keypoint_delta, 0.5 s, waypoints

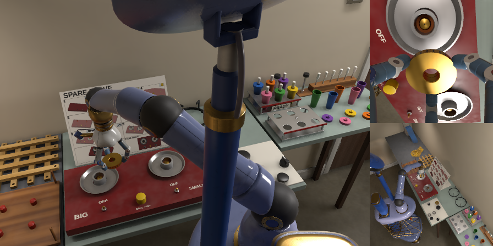R -260 796 790, 1 100 -1, 47 0 88, 62, tips 0 -39 146, 33 19 146, -34 20 146. Base. Camera 948, -1 63 78, 100 1 0

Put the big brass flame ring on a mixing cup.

R447494486504500513490500487t500510498i487492496m513492496
